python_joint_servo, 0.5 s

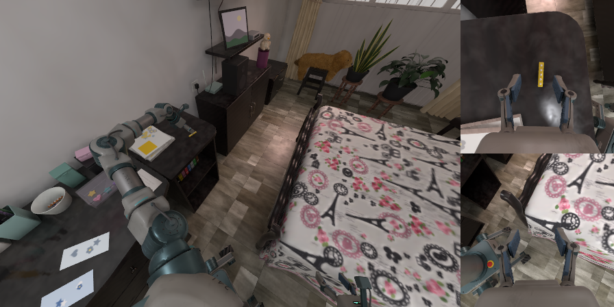R joints 42 40 -22 136 -117 90 3, 456 -122 795, 37 53 -77, 82 -57 0, 66. L joints 69 109 -71 73 -63 53 -26, 340 806 806, 45 13 -88, 26 -96 -1, 60. Torso joints 173. Base. Head 57 52. Camera 178 68 1461, 33 52 -79, 84 -54 0
right.servo_j([0.726, 0.689, -0.385, 2.371, -2.043, 1.567, 0.056])
right.gripper.move(0.066)
left.servo_j([1.199, 1.909, -1.247, 1.267, -1.106, 0.930, -0.453])
left.gripper.move(0.060)
torso.move(0.173)
base.move(0.000, 0.000, 0.000)
head.move(1.003, 0.902)

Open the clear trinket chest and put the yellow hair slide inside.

left.servo_j([1.196, 1.903, -1.257, 1.272, -1.104, 0.913, -0.445])
left.gripper.move(0.045)
